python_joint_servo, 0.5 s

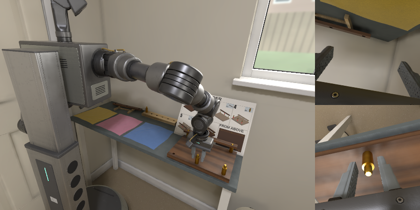R joints 87 123 -118 109 -53 -7 83, 108 -661 60, 12 -2 -99, 19 98 0, 34. L joints -22 0 -10 139 1 -57 -1, 424 186 115, 85 -15 -50, 14 99 -5, 110. Torso joints 783. Base. Camera -560 -684 576, 88 31 -37, 35 -94 3
right.servo_j([1.513, 2.154, -2.067, 1.901, -0.920, -0.122, 1.452])
right.gripper.move(0.034)
left.servo_j([-0.377, -0.002, -0.167, 2.419, 0.022, -0.995, -0.020])
left.gripper.move(0.110)
torso.move(0.783)
base.move(0.000, 0.000, 0.000)

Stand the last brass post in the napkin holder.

right.servo_j([1.447, 2.138, -1.873, 2.095, -1.059, -0.159, 1.630])
left.servo_j([-0.377, -0.002, -0.167, 2.411, 0.022, -0.989, -0.021])
torso.move(0.785)
